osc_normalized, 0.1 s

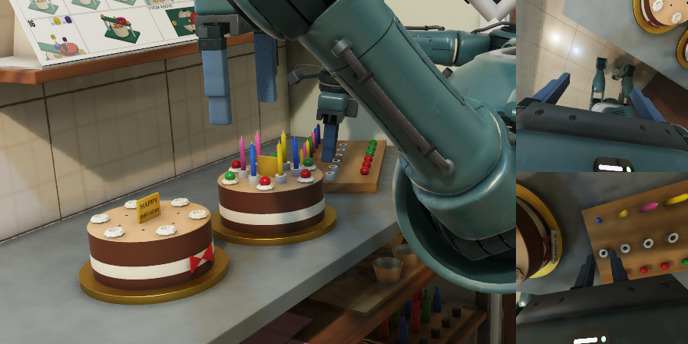R 415 -433 73, 14 3 -99, 16 -99 0, 27. L 307 173 288, 0 0 -100, 0 -100 0, 110. Base. Camera -16 891 427, 39 -88 -27, -92 -38 -6

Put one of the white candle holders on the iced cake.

[-0.004, -0.006, -0.003, 0.000, 0.000, 0.000, 0.51, 0.000, 0.000, 0.000, 0.000, 0.000, 0.000, -1.00, 0.000, 0.000, 0.000]
